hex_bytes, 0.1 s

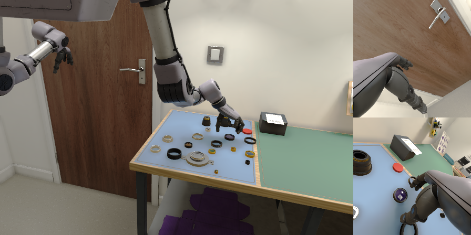R 260 490 1002, 0 100 -1, 100 0 1, 76, tips 15 1 124, 25 92 126, 5 93 125, -11 40 66, -27 38 60. L -545 273 1187, -25 94 24, -23 18 -96, 96, tips 15 12 123, 26 -105 124, 5 -106 125, -16 -106 122, -40 -102 103. Base. Camera 544, 2 40 92, 100 -5 0

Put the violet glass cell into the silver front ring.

84383F82380C8077B1333800800800800800800800800800800800800800800800800800800800800800000800800800800800800800800800800800800800800800800800800
